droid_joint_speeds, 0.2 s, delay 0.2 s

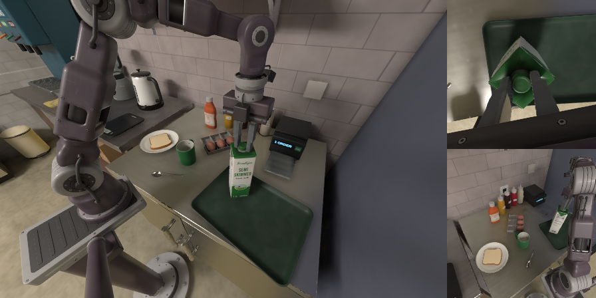R joints 8 29 -30 78 14 76 129, 458 -222 1112, 0 0 -100, 22 -98 0, 26. Camera 171 -403 1394, 55 50 -67, 67 -74 0

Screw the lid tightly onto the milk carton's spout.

[0.00, -0.03, 0.00, -0.08, -0.02, 0.10, 0.02, 1.00]
